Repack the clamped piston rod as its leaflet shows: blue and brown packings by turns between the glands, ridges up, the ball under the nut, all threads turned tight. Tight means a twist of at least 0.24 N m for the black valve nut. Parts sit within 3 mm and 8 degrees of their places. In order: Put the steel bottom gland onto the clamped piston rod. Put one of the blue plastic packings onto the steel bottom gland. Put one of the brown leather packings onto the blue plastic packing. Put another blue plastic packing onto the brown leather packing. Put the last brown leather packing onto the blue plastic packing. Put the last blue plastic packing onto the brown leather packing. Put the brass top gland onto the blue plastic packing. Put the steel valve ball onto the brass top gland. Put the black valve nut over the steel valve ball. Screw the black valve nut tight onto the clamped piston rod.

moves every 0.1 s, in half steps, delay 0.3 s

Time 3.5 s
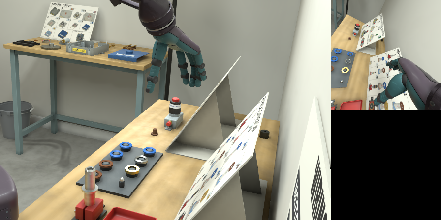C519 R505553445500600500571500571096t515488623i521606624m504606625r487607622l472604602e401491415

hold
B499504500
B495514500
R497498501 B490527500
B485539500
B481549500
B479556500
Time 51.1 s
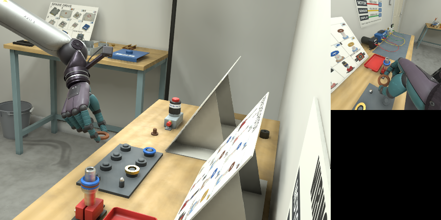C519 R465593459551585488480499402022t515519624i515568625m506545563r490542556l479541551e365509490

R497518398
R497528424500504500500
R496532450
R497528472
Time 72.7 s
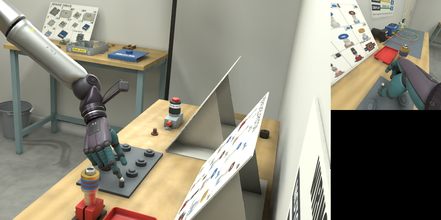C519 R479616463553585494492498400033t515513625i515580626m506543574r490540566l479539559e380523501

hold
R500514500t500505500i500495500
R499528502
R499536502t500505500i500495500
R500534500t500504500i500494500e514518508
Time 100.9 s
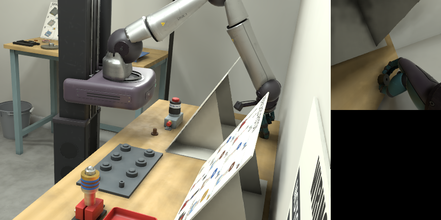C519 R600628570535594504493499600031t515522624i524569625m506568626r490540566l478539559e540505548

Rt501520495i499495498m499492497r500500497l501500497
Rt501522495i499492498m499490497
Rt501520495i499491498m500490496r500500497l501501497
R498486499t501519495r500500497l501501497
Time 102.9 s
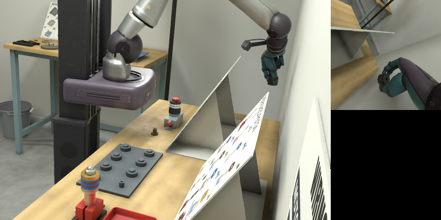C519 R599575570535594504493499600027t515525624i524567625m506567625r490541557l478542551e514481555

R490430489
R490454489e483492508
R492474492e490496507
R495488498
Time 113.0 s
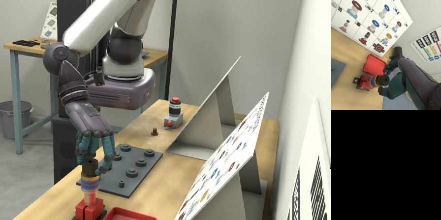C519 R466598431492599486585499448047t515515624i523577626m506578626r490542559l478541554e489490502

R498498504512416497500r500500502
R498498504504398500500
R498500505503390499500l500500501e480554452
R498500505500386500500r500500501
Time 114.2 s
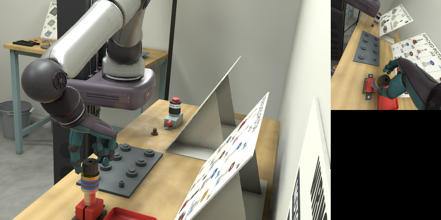C519 R466598432500600500566500575047t515516624i523577626m506578625r490541566l479539560e478509483

hold
hold
hold
Rt500505500i500494500m500495500
hold
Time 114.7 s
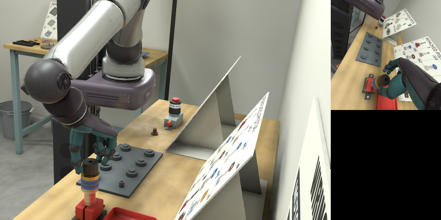C519 R465598432500600500562500579047t515516624i523577626m506578625r490541566l479539560e478510483

Ri500494500m500495500
Rt500504500i500494500m500495500
Rt500504500i500494500m500495500
Ri500494500m500495500
Rt500499500i500493500m500495500
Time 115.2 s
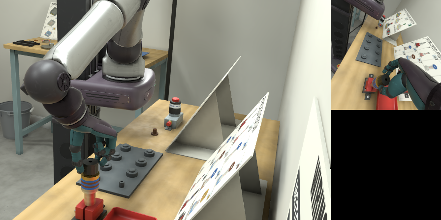C519 R465598432500600500562500578037t515520624i523571626m506573625r490541566l479539560e478510483

R501498503i500493500m500495500
Rt500504499i500497499m500498499
Rt501514498i499495498m500496498r500500498l500501498
Rt501522495i499492497m500494497r500500497l500500497
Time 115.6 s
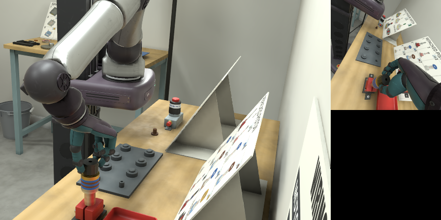C519 R465598432500600500562500578030t515521625i524565626m506568626r490541566l479539560e478510483

Rt501522495i498490497m500492497l501500497
R501498503500524500500t501522494i498488496m500490496r500500497l501500497e475486507
R501498503500566500500r500500497
R502498501500606500500l500500498
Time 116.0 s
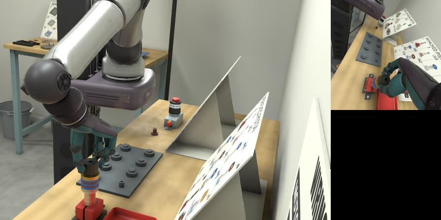C519 R465598432500600500562500578027t516523624i524564626m506566625r490541564l479539558e478510483

R504498500500630500500r500500497l500500498
R503498499498640499500
R503498499498644499500t503521495r500500497l500501498
R501498498498644499500
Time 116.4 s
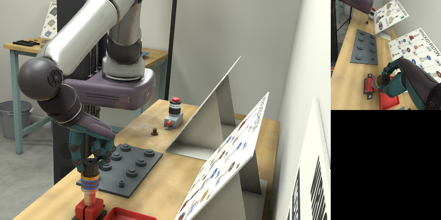C519 R465598432500600500581500559027t514523624i524564626m506566625r490540561l479539555e474506485

R501498498500644500500e530434570
R499498497500644500500r499501498l500501499
R498498499500644500500
R496498498498644499500
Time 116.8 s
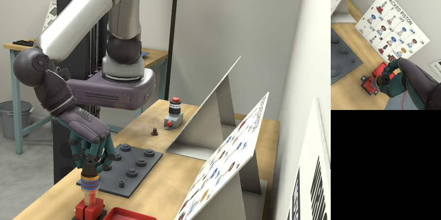C519 R466598432500600500599500485027t515523624i524563626m506566625r491540558l479540553e473495494

R496498500499644502500
R496498500499632502500t502522494m500491497r500502499l500501499
R497500503499614502500e568488543
R497500503499594502500
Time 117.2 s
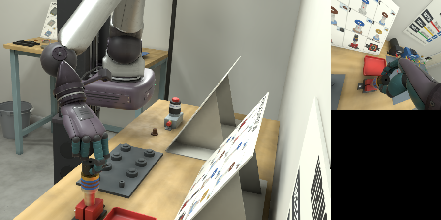C519 R466598431500600501559500419027t515522625i524563625m506565625r490541557l478541552e480486505

R497502503499584502500
R497502503499580502500
R497502503499580502500
R497500501501580503500
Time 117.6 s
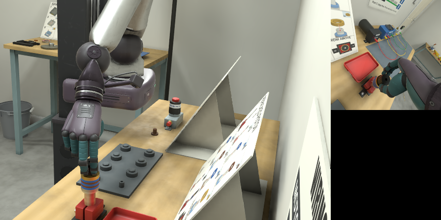C519 R466598431501600501495501400027t515523624i524564626m507566625r490543556l478542551e490483513

R497498501501584503500e705684512
R497498501500592504500
R497498503500602504500
R498498504503614503500
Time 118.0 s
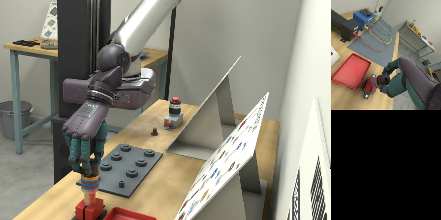C519 R465598431502600500453501412027t516524624i524564626m507566625r490543556l478542551e516495515

R497498503503628503500e541674457
R498498505503638503500
R497500507503644503500e470606419
R497500507504644502500t504521494m499489496e442570404
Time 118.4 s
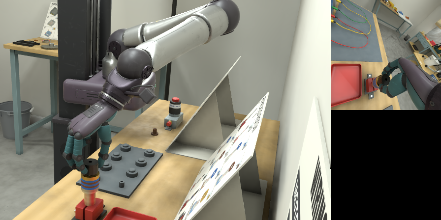C519 R465598431502600499414501448027t515523624i524564626m507566625r490543556l478542551e540526515

R499500508504646502500e420544394
R499500508504646500500e403516393
R499500506504644500500e387470399
R499498506504612500500e403452424
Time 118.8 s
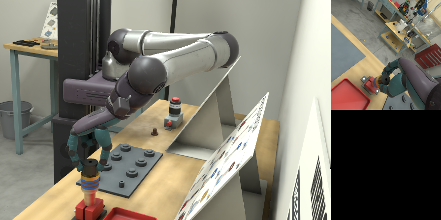C519 R465598431501600498402501522027t515524624i524564626m507567625r490543556l478542551e538545504

R500498504505570498500
R500498504503532499500
hold
hold
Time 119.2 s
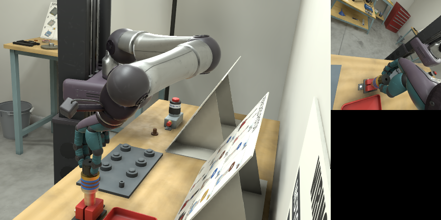C519 R465598431499600499445501583026t516524624i524564626m506566625r490543556l478542551e523543489

hold
hold
Rt501514497i499492498m500494498
R499496502500492500500t500503500i500498500m500498500e500480504
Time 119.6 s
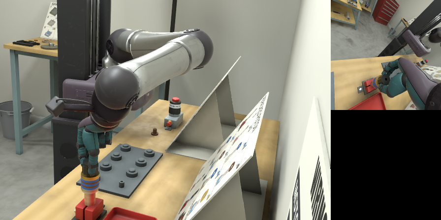C519 R465598432500600500457500590026t517523624i524564626m506566625r490543556l478542551e519541487

R499496502500454500500t500498500i500502500m500502500e527470527
R497498501500410500500t500497500i500504500m500504500
R500498500500374500500t500494499i500509499m500508499r500500501l500500501
R500498500500356500500t499491500i500514499m500510500r500498504l500498504
R500496500499350502500t499494500i500510500r500499504l500499503
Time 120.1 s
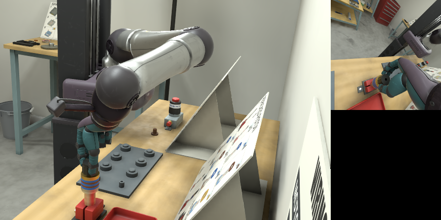C519 R465598432500600500452500588029t517522625i524565626m506567626r490543556l478542551e520539488

R498496499501348503500t499499500i500505500m500504500r500498507l500499504e556426606
R498498499500348504500t499502500
R499498502498350504500i500499500r500500504l501498504
R499498502498356504500r500500502
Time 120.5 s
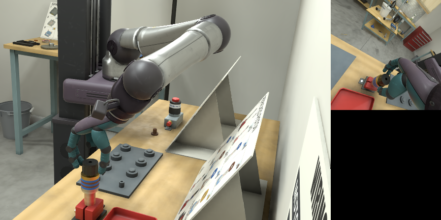C519 R465598431502600500406502534048t516514624i524578625m506576625r490541559l478541554e532531502

R500500504497362501500r500500502l501499503
R501498503497382503500
R501496503495404502500
R502492501495422502500l500500501e334398503
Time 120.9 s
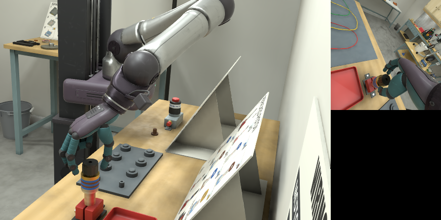C519 R465599431502600501411502454047t515516624i524578625m506578625r490541564l478539558e532512514

R502492501496434500500
R502494501497438501500
R500494500498440499500
R500494500498442499500
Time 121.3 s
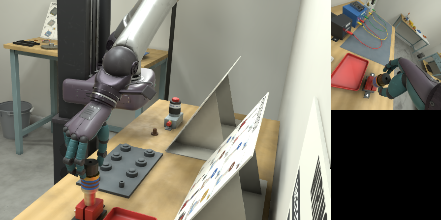C519 R465599431500600502451502413047t515516624i524578625m506578625r490541566l479539559e505488515

R500492500498442499500e340482505
R500492500498444499500e354494508
R502492501498444499500e368502507
R500494500499452497500e393508505
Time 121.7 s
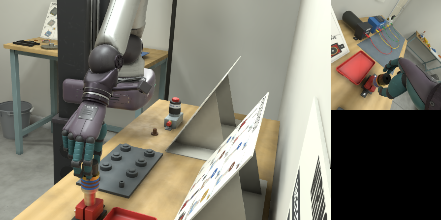C519 R465599431500600502483501402047t515516624i524578625m506578625r490541566l478539560e479480514

R500494500499468497500
hold
R502498501498494499500
hold
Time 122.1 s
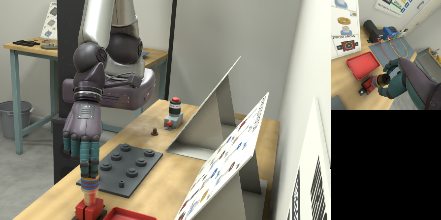C519 R466599431499600501513501401047t515516624i524578625m506578625r490541566l478539560e458480515

hold
hold
Rt500505500i500495500m500496500
hold
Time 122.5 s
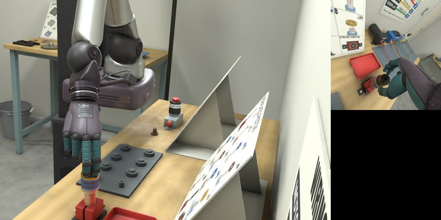C519 R466598431500600500520500402047t515516624i524578625m506578625r490541566l478539560e454480515

Ri500495500m500495500
Rt500504500i500495500m500496500
Rt500504500i500495500m500496500
Ri500495500m500496500
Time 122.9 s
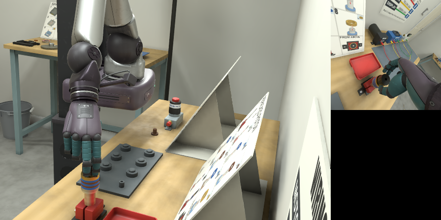C519 R466598431500600500520500402039t515520624i524573625m506574625r490541566l478539560e454480515

Rt500499500i500495500m500496500
Ri500495500m500496500
Ri499499500m500496500
Rm500495500
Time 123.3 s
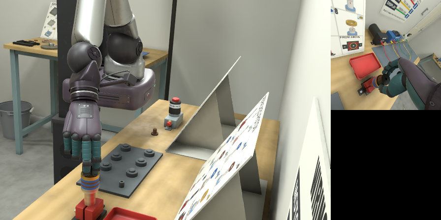C519 R466598431500600500520500402032t515522625i524568626m506569625r490541566l478539560e454480515

Rt500503500i499497500m500499500
Rt500510499i499493499m500497499r500500499l501500499
Rt501516496i499490497m500494497r500500497l501500497
Rt501516496i499491497
Rt501514497r500500497
R499500502500514500500r500500497l501500497
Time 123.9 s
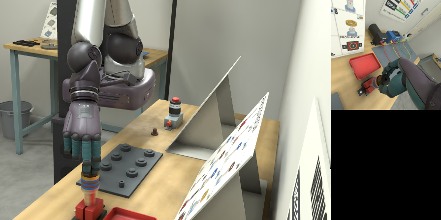C519 R466598431500600500520500402029t515522625i524565626m506566625r490541565l479539559e454480515

R499500502500532500500
R499500502500546500500r500500497
R499500502500554500500t502516497i498491498m500493498r500501497l500500498
R499500502500556500500t502518496i498490497m500492497l500500498e641504497
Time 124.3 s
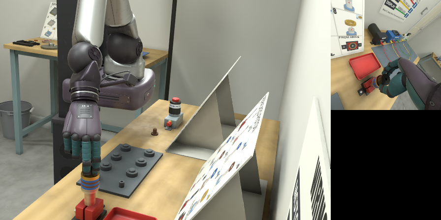C519 R466598431500600500517500401028t515523624i524565626m506566625r490540561l479539556e454480515

R499500502500556500500t502520495i498489497r500501497l500501498
R499500502499556502500m499491497e662526500
R499500502499558502500r499501498l500501499
R499500502499558502500l500501499e664552505
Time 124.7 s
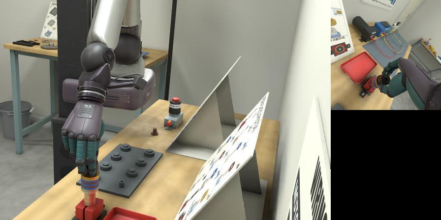C519 R465598431501600501488501401027t515523624i524565626m506566625r490541558l479539553e472479515

R497500503501566503500
R495500502501584503500e696618506
R497500503501602503500
R497498503499618502500
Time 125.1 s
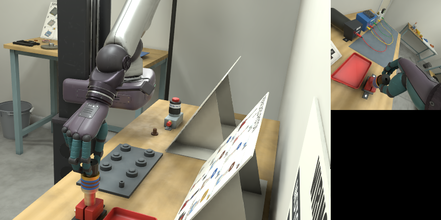C519 R465599431501600500458501409027t515523624i524565626m506566625r490542556l479541551e496484515

R498498504499626502500
R498498504499632502500
R498498504501634503500
R498500505503636503500
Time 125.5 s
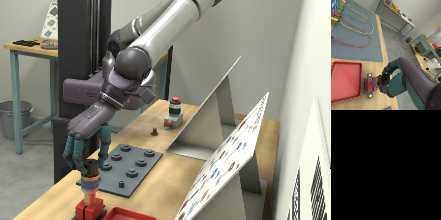C519 R465598431502600500417502445027t516523624i524565626m505565625r490542556l478541551e526504515

R498500505504636502500e464592408
R498500505502636501500
R499500506502636501500
R499500506503636499500
